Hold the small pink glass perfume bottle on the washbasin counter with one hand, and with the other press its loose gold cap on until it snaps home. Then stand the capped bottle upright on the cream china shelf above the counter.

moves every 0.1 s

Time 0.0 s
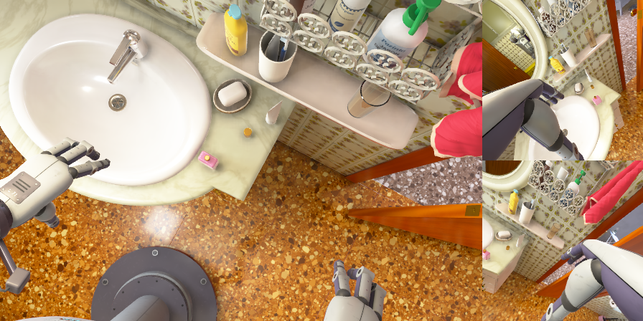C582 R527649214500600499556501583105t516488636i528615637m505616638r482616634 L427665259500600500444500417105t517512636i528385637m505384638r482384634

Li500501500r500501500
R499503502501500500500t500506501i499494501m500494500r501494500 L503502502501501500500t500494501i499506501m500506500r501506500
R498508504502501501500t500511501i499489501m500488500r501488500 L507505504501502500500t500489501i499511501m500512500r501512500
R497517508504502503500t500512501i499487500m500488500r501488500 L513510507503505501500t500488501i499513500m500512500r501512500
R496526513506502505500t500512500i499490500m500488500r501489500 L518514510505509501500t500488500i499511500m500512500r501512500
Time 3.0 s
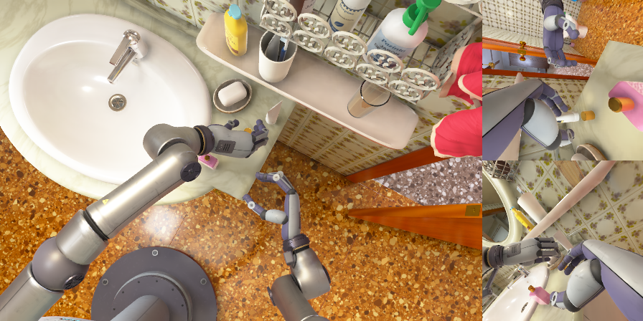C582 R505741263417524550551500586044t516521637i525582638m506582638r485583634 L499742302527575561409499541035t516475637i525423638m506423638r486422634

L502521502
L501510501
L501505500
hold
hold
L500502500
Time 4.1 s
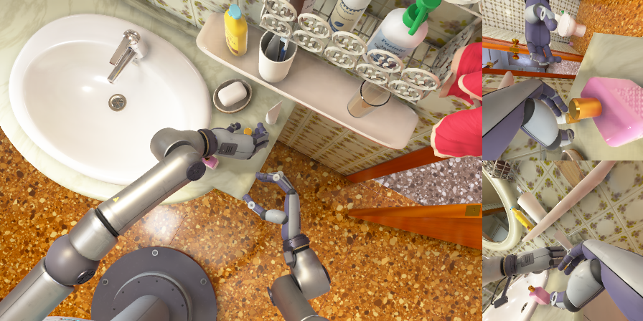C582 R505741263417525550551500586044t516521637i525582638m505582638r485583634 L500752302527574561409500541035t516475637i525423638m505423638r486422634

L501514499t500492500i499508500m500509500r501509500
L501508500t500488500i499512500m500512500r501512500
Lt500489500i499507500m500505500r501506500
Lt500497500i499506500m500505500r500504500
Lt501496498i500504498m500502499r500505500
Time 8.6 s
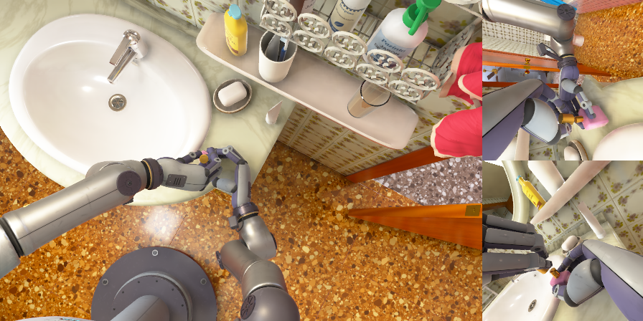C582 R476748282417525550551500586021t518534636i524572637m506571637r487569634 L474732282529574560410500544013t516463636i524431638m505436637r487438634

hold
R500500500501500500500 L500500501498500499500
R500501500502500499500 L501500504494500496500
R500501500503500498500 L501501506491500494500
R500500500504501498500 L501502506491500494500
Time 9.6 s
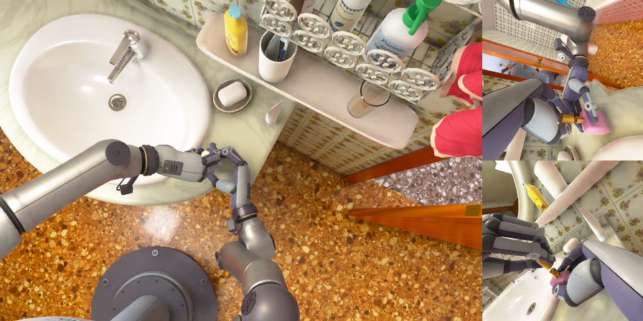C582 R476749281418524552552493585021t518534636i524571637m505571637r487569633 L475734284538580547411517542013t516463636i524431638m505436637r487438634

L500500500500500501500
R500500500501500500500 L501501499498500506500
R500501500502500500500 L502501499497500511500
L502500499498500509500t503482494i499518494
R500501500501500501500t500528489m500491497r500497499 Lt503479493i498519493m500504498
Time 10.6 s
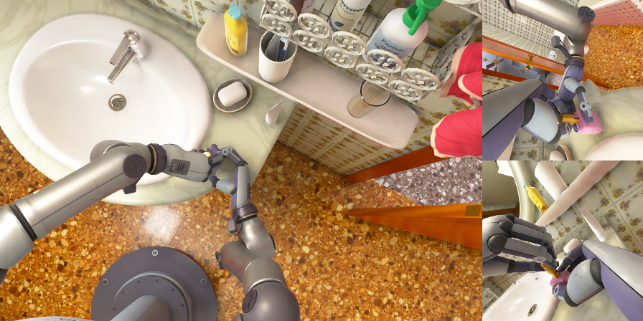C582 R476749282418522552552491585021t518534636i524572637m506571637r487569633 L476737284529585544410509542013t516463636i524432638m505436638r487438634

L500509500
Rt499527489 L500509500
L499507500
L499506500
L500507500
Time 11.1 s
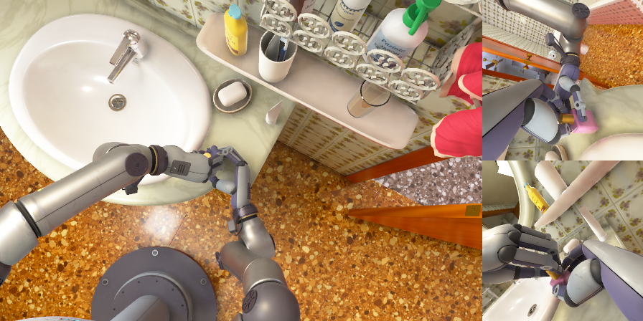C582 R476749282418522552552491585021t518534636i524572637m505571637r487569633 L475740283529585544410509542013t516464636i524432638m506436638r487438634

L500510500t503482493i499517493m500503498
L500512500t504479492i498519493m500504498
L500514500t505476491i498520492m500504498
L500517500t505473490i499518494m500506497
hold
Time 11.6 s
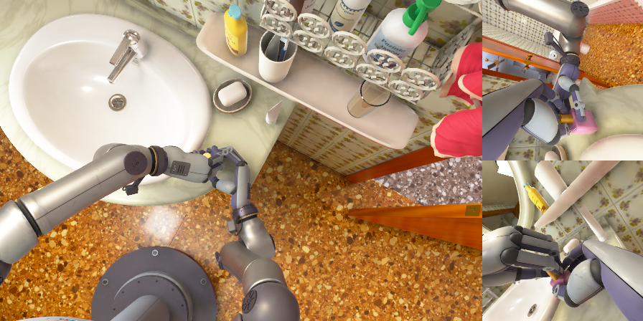C582 R476749282418522552552491585021t518534636i524572637m506571638r487569633 L476741284530584545410510542012t515464636i524433638m505437637r487438634

Lm500506497
Rt498527490 L500517500
hold
L500516500
L500508500
L500500500t504480493i499513496m500505498
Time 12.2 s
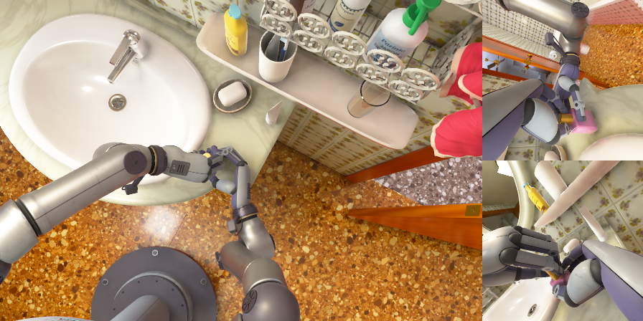C582 R476749282418522552552492585021t517534636i524572637m505571638r487569633 L475741284530585544410510542012t515463636i524432638m506436637r487438634

L501498500t501493498i500505498m500502499
L501498500t500501500i500501500m500500499r500499500
L500493500t499502500i500500499m500499500r500498500
L500486500t499502500i500499500m500498500r500497500
L499476500t499502500i500498500m500498500r500497500
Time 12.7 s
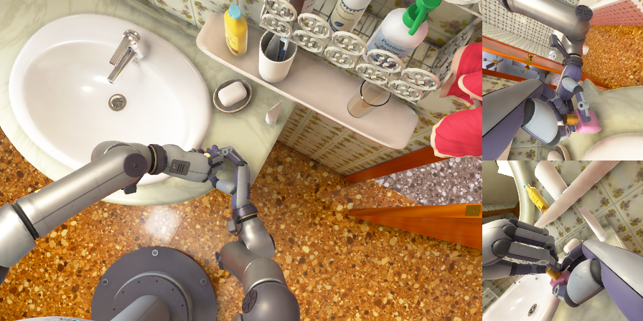C582 R476749282418522552552492585021t517534636i524572637m505571638r487569633 L475737284529585544410509542017t514466636i524430638m506434637r487436634

L497468501t500505500i501495500m500493500r499493500
L487465504t501507500i501493499m500490500r499492499
R500499500 L475465507i500495500r499491500
R500494500 L465472510t502503501r499492500
R501486500 L460478511m500498501
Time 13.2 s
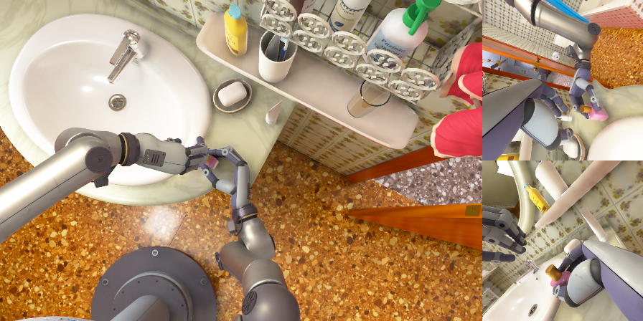C582 R476747281418522552552492585021t515533636i524571637m505571638r486570634 L463720287529585545410509542033t516473637i525423638m506424637r486424634

R504474500 L461485511t501501501
R510464498500502500500 L467487510
R523460496500504500500 L476490507
R534463494500506500500 L485494504
R543469493500508500500 L493498502
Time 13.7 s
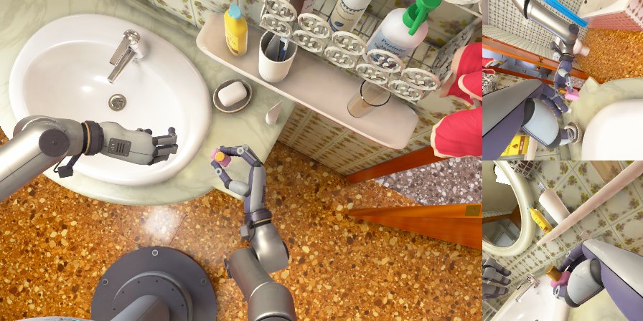C582 R488729280422522558558492581021t515533636i524570637m505571638r486571634 L449714291529585544410509542034t516474637i525423638m505423638r486422634

R547472492501509500500 L497499501
R548476492501508500500
R548476492500508500500
R550476492500509500500
R549476492500509500500
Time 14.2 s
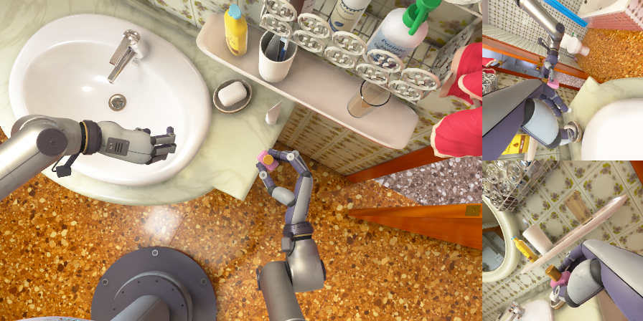C582 R514716276432522570570491571021t515533636i524570637m506571638r486571634 L449714291529585544410509542034t516474637i525423638m506423638r486422634

R548477492500509500500
R548476492500509500500
R549476492500509500500
R549476492500509499500
R549476492500509499500t502528490i499485495
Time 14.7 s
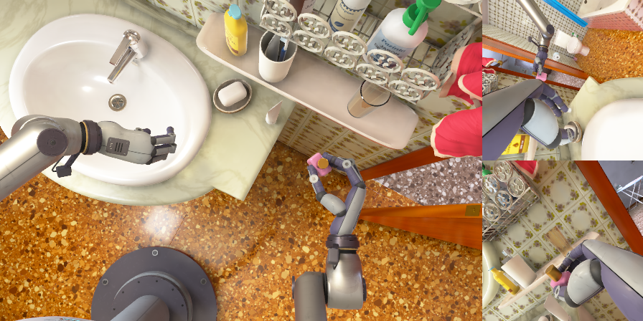C582 R541703273444523580580491559021t515533636i524570637m506571638r486571634 L449714291529585544410509542034t516474637i525423638m505423638r486422634

R548476492500509500500
R547477492500509500500
R548476494501509500500
R548477502501508500500
R544480512500506500500
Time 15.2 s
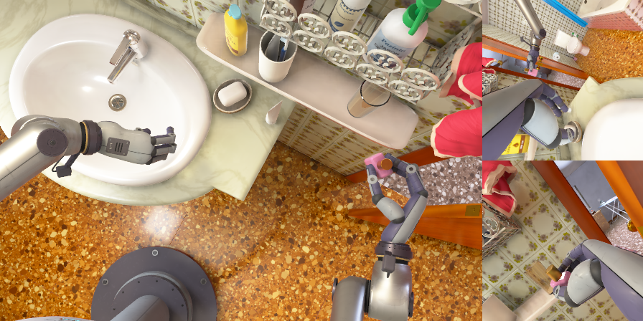C582 R568691272456522587588491547021t515533636i524571637m505571638r486571634 L449714291529585544410508542034t516474637i525423638m506423638r486422634

R531487530500504500500
R519494544
R507501549
R502504542
R499506531
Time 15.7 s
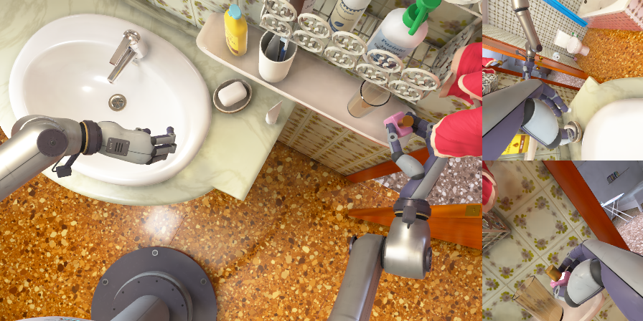C582 R575690292458522588589491545021t515533636i524571637m506571638r486571634 L449714291529585544410508542034t516474637i525423638m506423638r486422634

R499507520
R498504510
R499502503t503528490
hold
hold
hold
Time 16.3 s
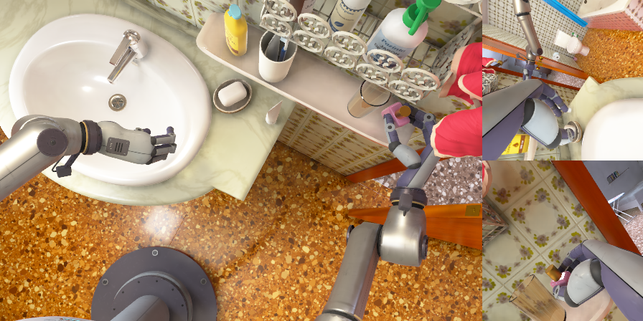C582 R575691296458522588589491544021t516533636i524571637m506571638r486571634 L449714291529585544410508542034t516474637i525423638m506423638r486422634

R500502501499500501500
R501504501498500502500
R501505501498500503500
R501505501498500502500
R501505501498500501500
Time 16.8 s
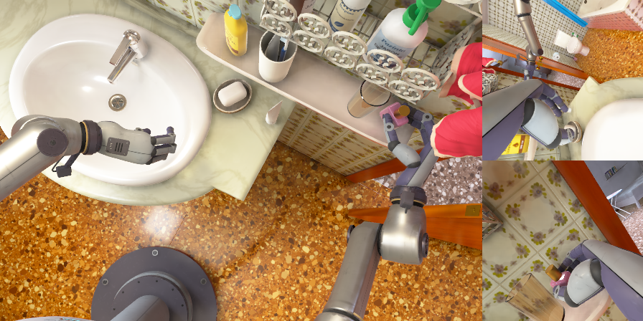C582 R575694297458523588589495545021t516533636i524571637m505571638r486571634 L449714291529585544410508542034t516474637i525423638m505423638r486422634

R501505500
R500506499
R500506500
R500505500
R500505500
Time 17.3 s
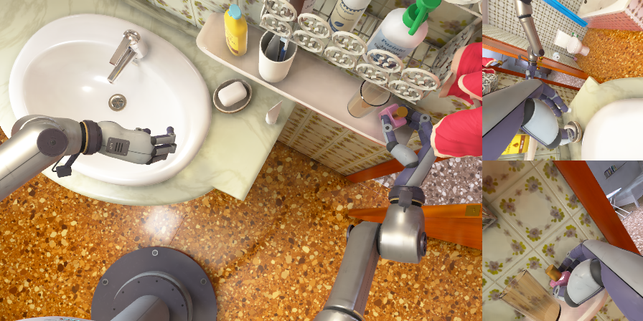C582 R575696297458524587589496545021t516533636i524571637m506571638r486571634 L449714291529585544410508542034t516474637i525423638m505423638r486422634

R500506500
R500506500
R500500500
hold
hold
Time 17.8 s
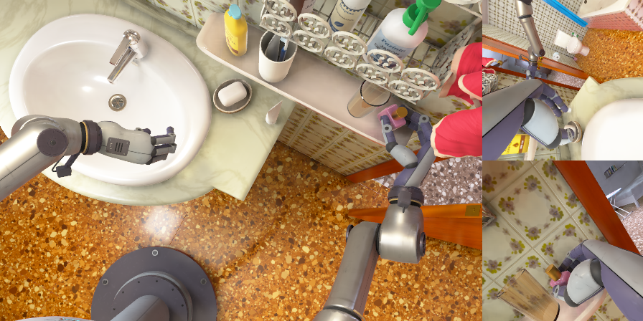C582 R575697296458524587589496545021t517533636i524571637m505571638r487570634 L449714291529585544410508542034t516474637i525423638m505423638r486422634

R500500500
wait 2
Rt502521493i499488496m500493497r500497499
Rt500507498i500496499m500498499r500499500
Rt500499500i500501500m500501500r500501500
Rt500499500i500501500m500501500r500502500
Rt500499500i500502500m500502500r500502500
Rt500498500i500502500m500503500r500503500
Rt500494500i501506500m500506500r499507500
Rt500492500i501508500m500507500r499508500
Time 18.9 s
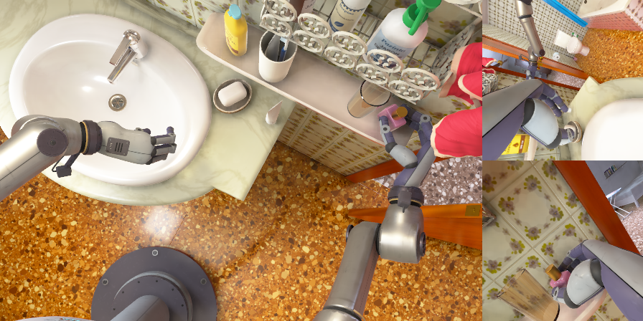C582 R575697296458524587589496545030t517529637i525575638m506575638r486575634 L449714291529585544410508542034t516474637i525423638m505423638r486422634

Rt500494500i500505500m500505500
Ri500501500
hold
R500499500
hold
R502499496
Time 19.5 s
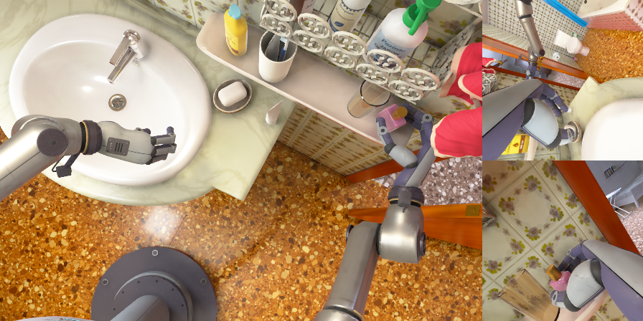C582 R575697296458524587589496545040t517523637i525580638m506580638r486581634 L449714291529585544410508542034t516474637i525423638m506423638r486422634

R505499490
R509498480
R511497473500501500500
R506493465500505500500
R496491462500509500500
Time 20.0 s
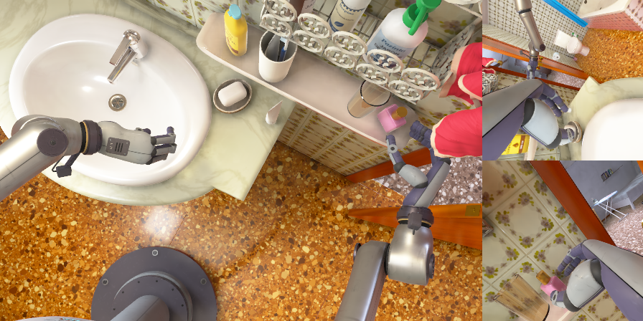C582 R579696285460524589591496542040t517523637i525579638m505580638r486581634 L449714291529585544410509542034t516474637i525423638m505423638r486422634

R488490463500512500500
R485492470500512500500
R486494480500508500500
R491497487499504501500
R496499494499502501500
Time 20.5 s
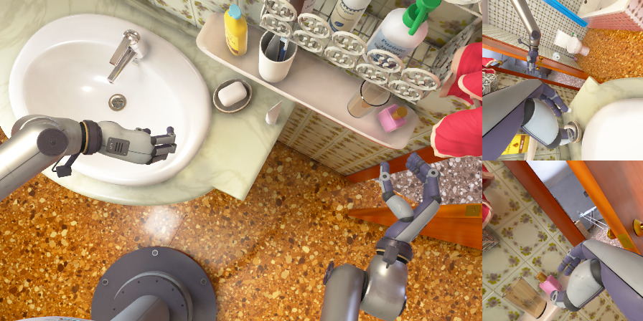C582 R574691271476523594597496525040t517523637i525579638m505580638r486581634 L449714291529585544410509542034t516474637i525423638m506423638r486422634

hold
R500500501
hold
hold
hold
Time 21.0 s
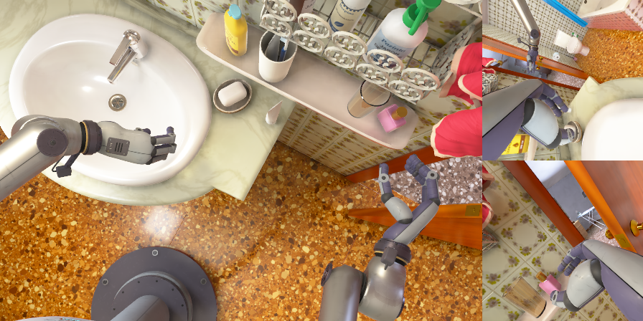C582 R574691270477524594597497525040t517523637i525579638m505580638r486581634 L449714291529585544410508542034t516474637i525423638m505423638r486422634

hold
hold
hold
hold
hold
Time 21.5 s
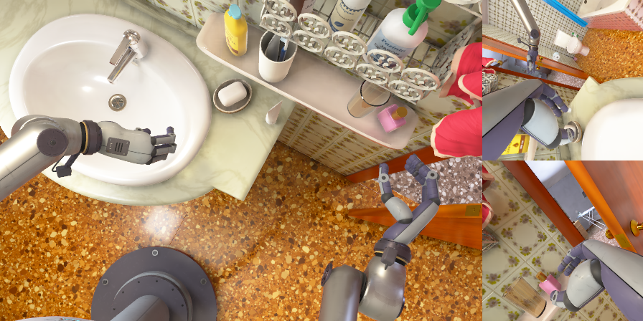C582 R574691270477524594597497525040t517523637i525579638m505580638r486581634 L449714291529585544410508542034t516474637i525423638m506423638r486422634

done
